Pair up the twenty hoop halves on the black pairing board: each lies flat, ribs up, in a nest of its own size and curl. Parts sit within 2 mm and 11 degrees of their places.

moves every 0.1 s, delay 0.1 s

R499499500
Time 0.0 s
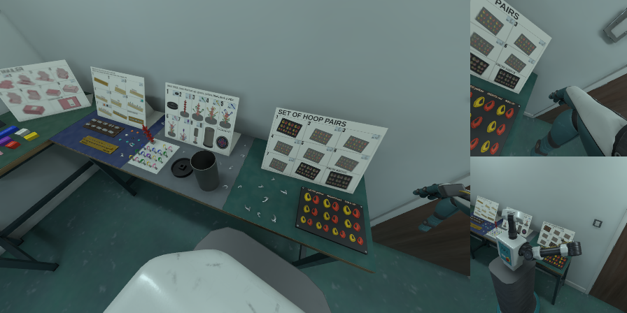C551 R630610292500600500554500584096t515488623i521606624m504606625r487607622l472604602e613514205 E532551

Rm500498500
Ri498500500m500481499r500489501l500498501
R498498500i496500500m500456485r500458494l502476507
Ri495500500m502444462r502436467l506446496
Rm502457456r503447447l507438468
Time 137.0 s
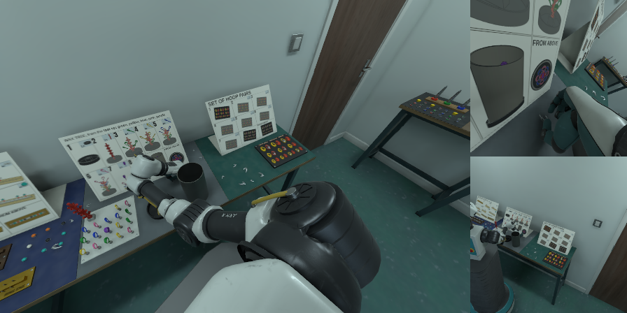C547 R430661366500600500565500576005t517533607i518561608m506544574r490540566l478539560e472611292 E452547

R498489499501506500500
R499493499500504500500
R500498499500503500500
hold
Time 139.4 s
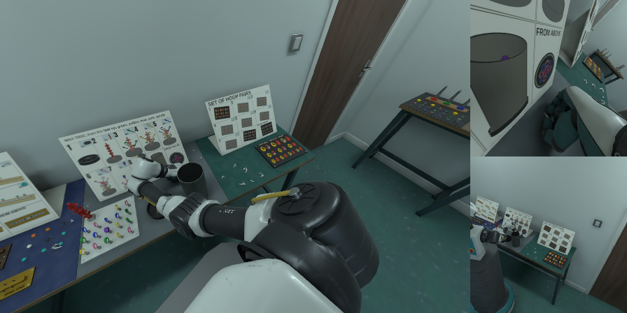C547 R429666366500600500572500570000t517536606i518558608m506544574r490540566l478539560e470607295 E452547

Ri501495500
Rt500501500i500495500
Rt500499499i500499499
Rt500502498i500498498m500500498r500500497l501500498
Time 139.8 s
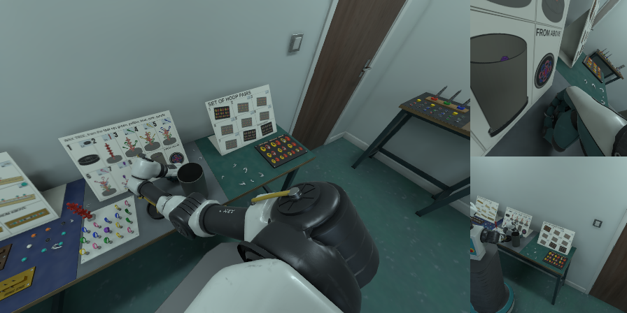C547 R429666366500600500572500570000t517537607i519554608m506544574r490540566l478539560e470607295 E452547

Rt501502498m500500497
Rt501504499i501496499r500500497l501500497
Rm500500497r500500497
Rm500500497r500500497l500500498
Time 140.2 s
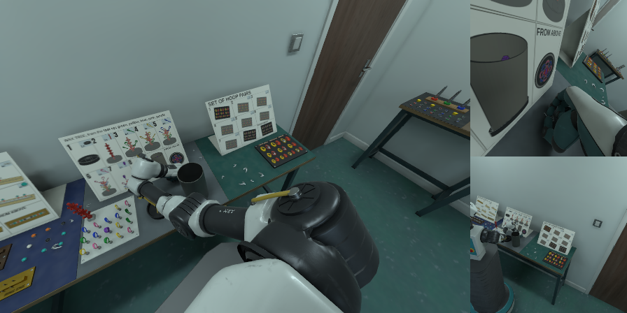C547 R429666366500600500572500570000t517537606i519554607m506544572r490540564l479539558e470607295 E452547

Rm500500497r500500497l500500498
Rm500500497r500500497l500500498
R500498499
R500496499m500500497r500501498l500501499
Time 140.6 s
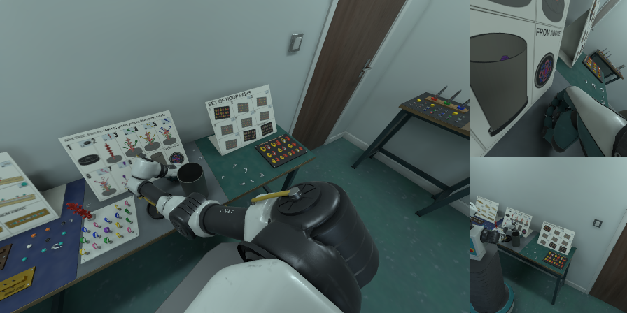C547 R429666366500600500572500570000t518537606i519554608m506544568r490540561l479539555e470607295 E452547

R500494499
R500491499
R500489498
R500488498r499501499l500501499
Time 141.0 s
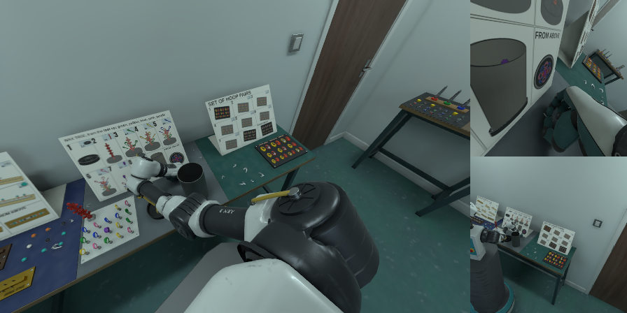C547 R429665366500600500572500570000t518537606i519553608m506544565r490541559l479540554e470607294 E452547

hold
R501496499
hold
hold
R500490500
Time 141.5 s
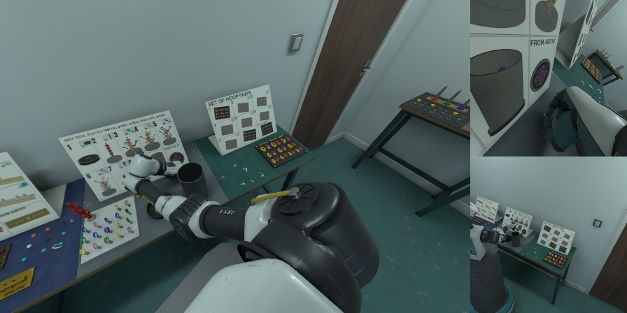C547 R429662366500600500571500570000t518537606i519553608m506544565r490542558l478541553e470608294 E452547

R501481501500501500500
R503469503
R506462505501501499500
R511456511503501499500
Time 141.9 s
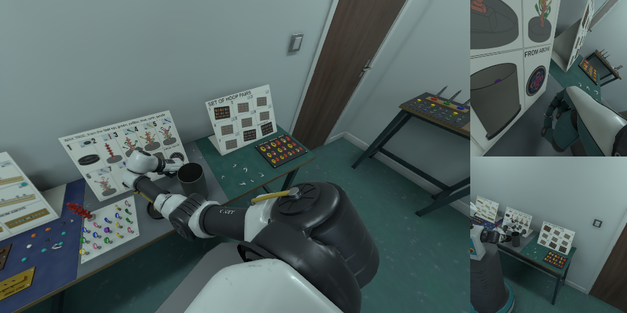C547 R429656367500600500572500569000t518537606i519553608m506544565r490542558l478541553e470607294 E452547

R516453518504501498500
R522456525504501498500
R525460530504501497500
R529467534504501497500
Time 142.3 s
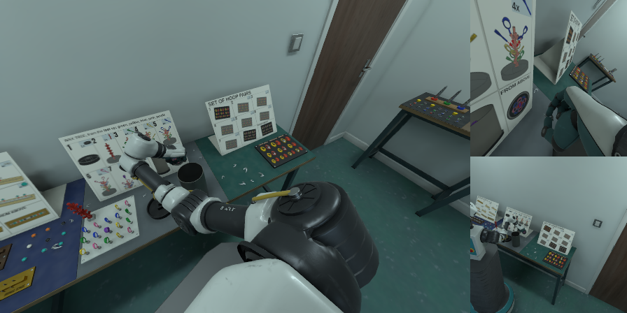C547 R436638374502600505573495568000t518537606i519553608m506544565r490542558l478541553e471607298 E452547

R531472537505502497500
R533477538505502497500
R533480538504501497500
R535483538504501497500
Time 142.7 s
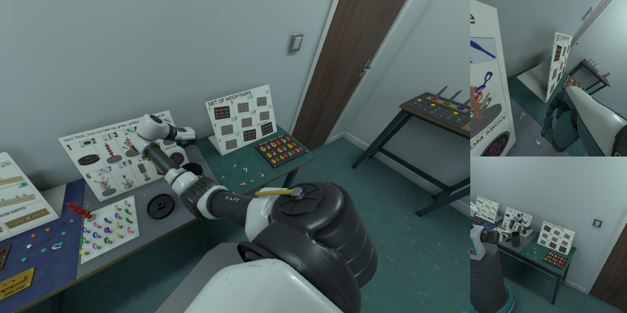C547 R448627390506599510574488566000t518537606i519553608m506544565r490542558l478541553e476604308 E452547

R538485538504502498500
R541488535503502499500
R544489531503502499500
R548491527502502499500
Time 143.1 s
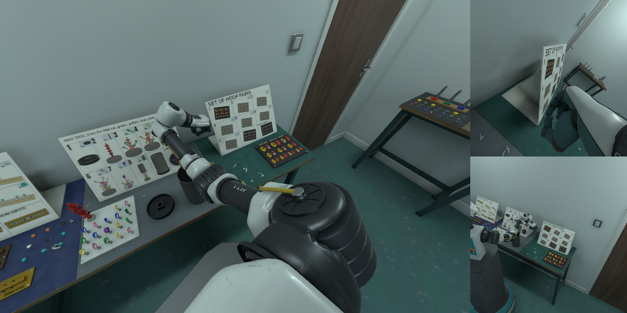C547 R463622405509599514575484564000t518537606i519553608m506544565r490542558l478541553e484602319 E452547

R551494522
R554497516500502500500
R555499510500502500500
R556502503499502501500
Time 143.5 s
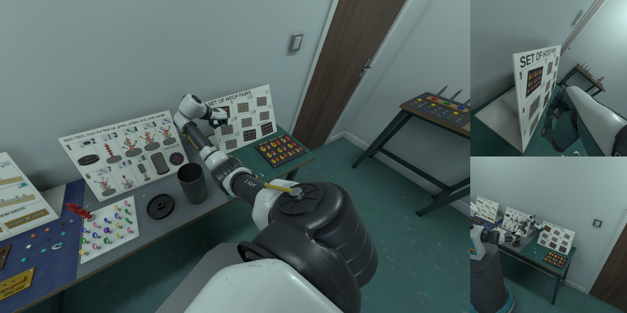C547 R483620415510598515576482562000t518537606i519553608m506544565r490542558l478541553e497603326 E452547

R556504498498502501500
R555507493497503502500
R555509490496503502500
R553511487496503503500
